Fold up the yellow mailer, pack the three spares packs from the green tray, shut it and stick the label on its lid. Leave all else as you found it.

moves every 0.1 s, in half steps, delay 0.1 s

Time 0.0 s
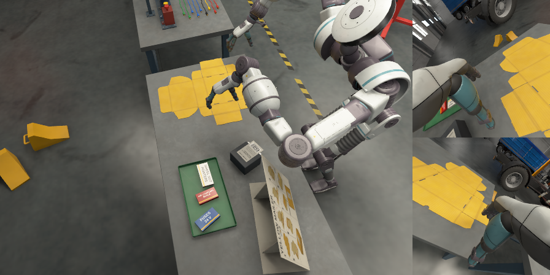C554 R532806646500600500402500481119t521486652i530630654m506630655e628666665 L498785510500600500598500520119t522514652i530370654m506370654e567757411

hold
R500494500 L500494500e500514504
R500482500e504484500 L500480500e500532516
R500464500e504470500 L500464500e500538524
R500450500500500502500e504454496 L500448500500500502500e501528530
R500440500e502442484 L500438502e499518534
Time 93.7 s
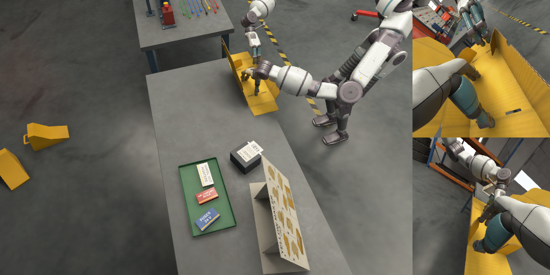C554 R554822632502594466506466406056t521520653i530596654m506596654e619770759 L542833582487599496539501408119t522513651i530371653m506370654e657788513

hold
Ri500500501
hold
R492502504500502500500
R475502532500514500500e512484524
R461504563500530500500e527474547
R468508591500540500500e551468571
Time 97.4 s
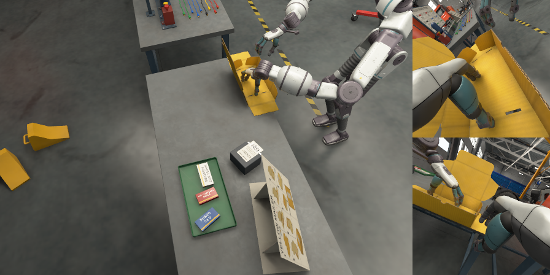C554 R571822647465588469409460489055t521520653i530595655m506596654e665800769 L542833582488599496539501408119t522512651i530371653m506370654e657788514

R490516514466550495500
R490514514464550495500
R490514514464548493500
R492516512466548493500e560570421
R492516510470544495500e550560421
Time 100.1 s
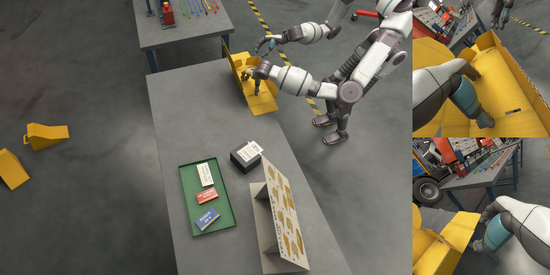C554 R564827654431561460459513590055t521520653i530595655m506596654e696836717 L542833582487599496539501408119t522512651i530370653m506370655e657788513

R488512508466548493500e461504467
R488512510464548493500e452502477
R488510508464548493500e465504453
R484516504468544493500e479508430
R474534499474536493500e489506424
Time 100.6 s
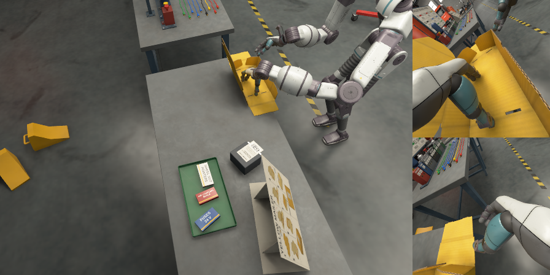C554 R561829658419553474502546589055t521520653i530595655m506596654e689839702 L542833582487599496539501408119t522512651i530370653m506370655e657788513

R462546495482526494500e485504440
R452540491490514496500e475498461
R448528487e466496477
R448514487e462496483 Lm502501500
R460506489508496502500e468496499
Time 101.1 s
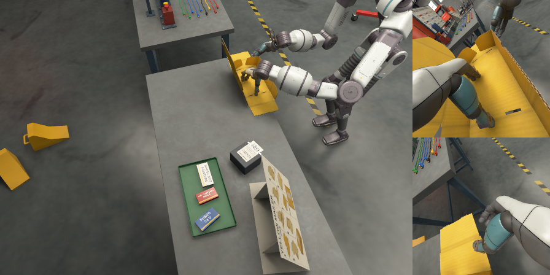C554 R552836656418553479514553583055t521520653i530595655m506596654e685839693 L542833582487599496539501408119t522512651i530370653m506370655e657788513

R476498496526484507500e479496536
R492496500540472511500e491494568
R500494504548468511500e494492580
R500492504548468513500e505492568 Li501500500
R498490504550468513500t499501500 Lm501501502
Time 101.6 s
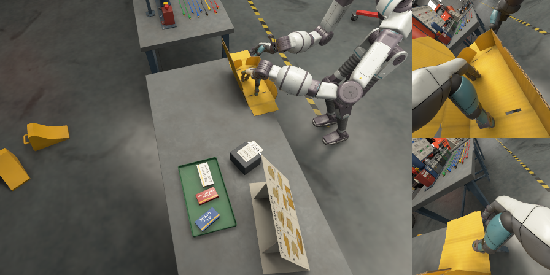C554 R548835655418553480495528596056t523519653i530595655m506596654e679837702 L542833582488599496539501408119t522512651i530370653m506369654e657788514

R496490502550466513500
R496488500550466513500t495502500
R496490498550466511500e482474586
R496490496550466511500t492503499e476468588
R494488494552466511500t490502499e474466586
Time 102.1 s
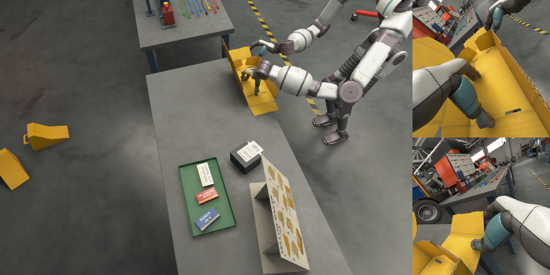C554 R548831655417553480467484593055t527520654i529596655m506596654e678833720 L542833582487599496539501408119t522512651i530370653m506369655e657788513

R494490490552464509500t489501499e474464580 Lm501502501
R494492486552464509500t490500499e471462575 Li499500500
R496490482550464507500t492499499i501500499e469458569
R499492474548466505500t493498499e467460559
R501490464546468497500t494496500e463464545
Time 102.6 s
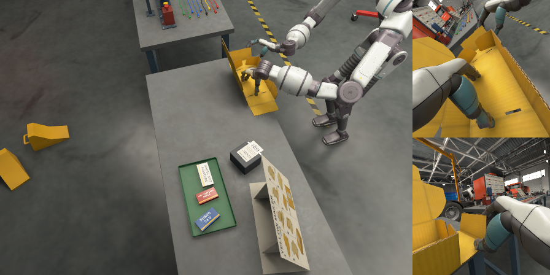C554 R548827652419555480447445565051t519525652i530596654m506596654e671824739 L542833582487599496539501408119t522512651i530370653m506370654e657788513

R503494464536474493500t496494501i501500500e465472529
R502496476520484494500t499493501
Rt501493501 Lm502501501
Rt502493501i500499501
Rt503492501
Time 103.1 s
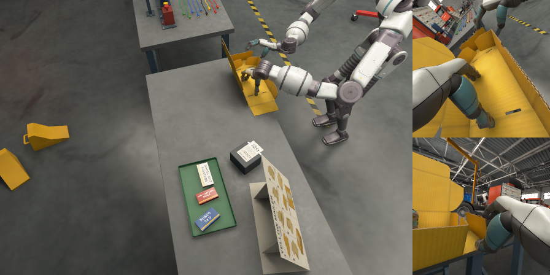C554 R550826647423561481438435544053t517523653i530597654m506596654e665819745 L542833582487599496539501408119t522513651i529370653m506370654e657788513

R496506498t503492501
Rt503493501
L502528500
Rt502494500
hold
Rt501494500
hold
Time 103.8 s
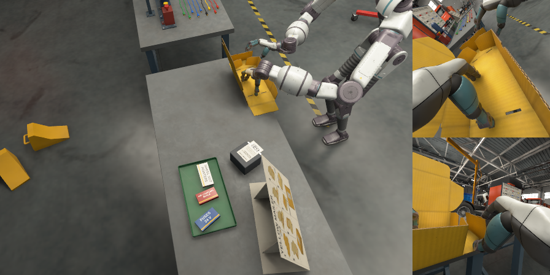C554 R550826647423561481438435543056t522519653i530596655m506596654e665819746 L542833582487599496539501408119t522513651i530370653m506370654e657788513

Rt500495500i500499499
hold
Rt500496500
hold
Rt500502500i500498500m500499500
Rt500506500i500496500m500498500
Rt500510499i500494500m500497500
Rt499499500i500500501m500501500
Ri500501500
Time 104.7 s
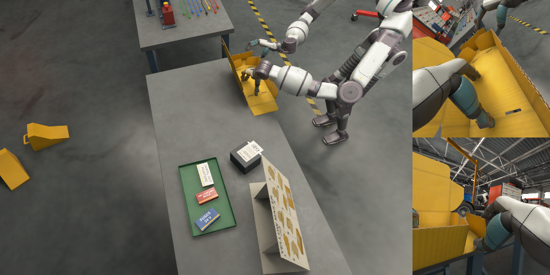C554 R549826647423561481438435544047t522526653i530594654m506594654e665819745 L542833582487599496539501408119t522512651i530370653m506370654e657788513

Ri500502500
Rt500498500
hold
Rt500498500
Ri501499500
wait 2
